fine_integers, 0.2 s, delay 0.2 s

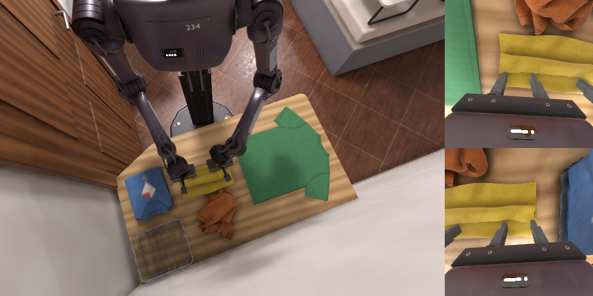R 429 -86 43, 9 2 -100, 20 -98 0, 49. L 398 78 42, 8 2 -100, 20 -98 0, 49. Base. Camera 600 53 1159, -26 4 -96, 11 99 1
42863,-8615,4299,-31128,-3151,-1424,4875,39789,7780,4205,-31143,-3129,-1290,4853,0,0,0

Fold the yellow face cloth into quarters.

42752,-8696,4328,-31127,-3154,-1423,4875,39784,7756,4202,-31134,-3135,-1329,4853,-23,8,1
